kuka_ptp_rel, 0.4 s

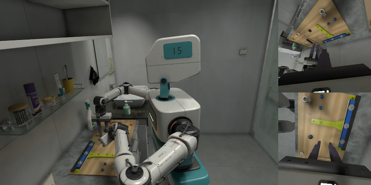R joints 93 53 -91 108 -88 91 -21, 445 -244 111, 1 0 -100, 97 -24 1, 36. L joints 94 44 -91 132 62 -43 56, 417 -41 215, 38 -72 -58, 78 59 -21, 0. Torso joints 378. Base. Camera 296 804 765, -11 -94 -33, -99 13 -7

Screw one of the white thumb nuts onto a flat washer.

R: PTP_REL {A1 0.30, A2 16.49, A3 -0.19, A4 17.94, A5 0.01, A6 0.04, A7 1.45}
L: PTP_REL {A1 -9.45, A2 -14.58, A3 -4.12, A4 -6.36, A5 -23.44, A6 -6.89, A7 5.46}
SET_torso({t1 2.8})
